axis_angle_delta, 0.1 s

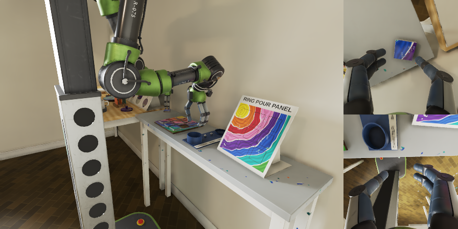R 313 -164 154, 0 0 -100, 6 -100 0, 55, tips 0 -37 145, 12 36 147, -12 36 147. L 566 454 49, -1 -1 -100, 63 78 -2, 63, tips 0 41 146, 12 -39 147, -12 -40 147. Base. Camera -198 -737 420, 53 79 -30, 83 -56 0

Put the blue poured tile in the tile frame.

right position: 0.0 0.0 0.0; gripper: 5.6; thumb: 0.0 0.0 0.0; index: 0.0 0.0 0.0; middle: 0.0 0.0 0.0
left position: 0.1 0.9 -0.7; rotation: -0.05 -0.12 -0.99 3.5; gripper: 6.3; thumb: 0.0 0.0 0.0; index: 0.0 0.0 0.0
